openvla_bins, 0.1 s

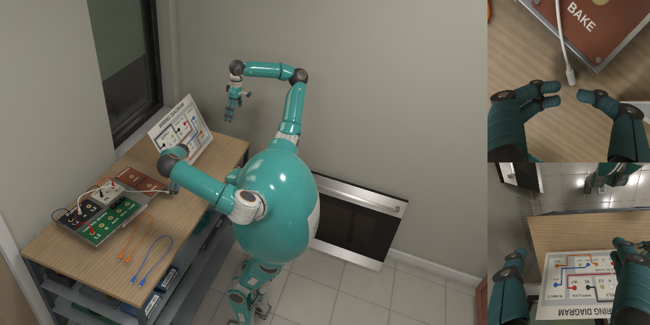R -47 -254 1940, -7 76 64, -38 58 -72, 126, tips 0 -75 146, 12 74 147, -12 74 147. L -346 134 1914, -26 79 55, -14 -60 79, 21, tips 0 19 129, 12 -18 131, -12 -18 130. Base. Camera 1386, 7 -76 -64

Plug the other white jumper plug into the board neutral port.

128 128 128 128 128 128 255 128 128 128 128 128 128 128 128 128 126 130 130 127 137 134 43 128 128 128 128 128 128 128 128 128 128 128 128
